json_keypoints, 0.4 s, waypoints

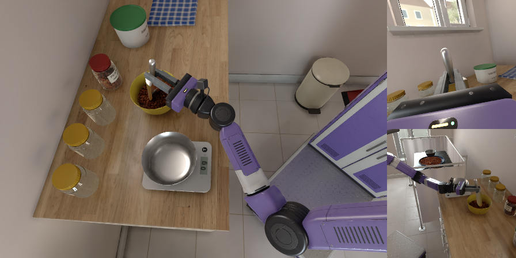R 513 -745 179, 26 -95 15, -96 -26 0, 17. Camera 691 -299 710, -25 -35 -90, -75 66 -5
{"arm": {"points": [482.2, -630.4, 160.6, 531.1, -740.0, 179.0, 495.5, -749.7, 178.9]}}

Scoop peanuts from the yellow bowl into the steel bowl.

{"arm": {"points": [483.2, -633.0, 178.3, 524.6, -746.0, 181.5, 504.9, -751.4, 181.4]}}
